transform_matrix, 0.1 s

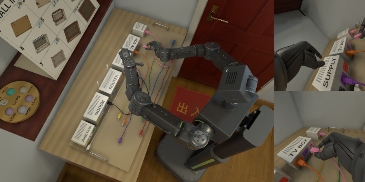R 683 -190 99, 69 30 -66, 40 -91 1, 4, tips 13 27 105, 13 50 105, 6 38 54, -8 36 48, -18 34 44. L 723 -15 155, 39 -25 -89, -75 47 -47, 3, tips 12 -28 105, 13 -51 106, 5 -36 62, -8 -34 56, -18 -33 50. Base. Camera 151 580 1397, 25 -33 -91, -75 -66 3
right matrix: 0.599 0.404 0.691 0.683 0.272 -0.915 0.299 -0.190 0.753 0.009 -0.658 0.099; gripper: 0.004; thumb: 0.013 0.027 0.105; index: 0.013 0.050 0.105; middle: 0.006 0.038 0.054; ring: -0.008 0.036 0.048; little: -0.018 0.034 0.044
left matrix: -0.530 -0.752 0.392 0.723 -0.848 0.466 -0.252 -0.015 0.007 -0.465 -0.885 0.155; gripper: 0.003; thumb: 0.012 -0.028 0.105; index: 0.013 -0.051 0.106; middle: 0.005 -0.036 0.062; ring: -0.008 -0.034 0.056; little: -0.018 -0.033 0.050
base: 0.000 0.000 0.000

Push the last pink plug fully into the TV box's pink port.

right matrix: 0.640 0.298 0.708 0.709 0.228 -0.954 0.196 -0.223 0.734 0.036 -0.679 0.077; gripper: 0.000; thumb: 0.014 0.042 0.100; index: 0.015 0.036 0.100; ring: -0.008 0.036 0.047; little: -0.018 0.035 0.043
left matrix: -0.527 -0.752 0.395 0.743 -0.850 0.464 -0.250 -0.012 0.005 -0.468 -0.884 0.120; gripper: 0.004; index: 0.013 -0.052 0.106; little: -0.017 -0.033 0.050
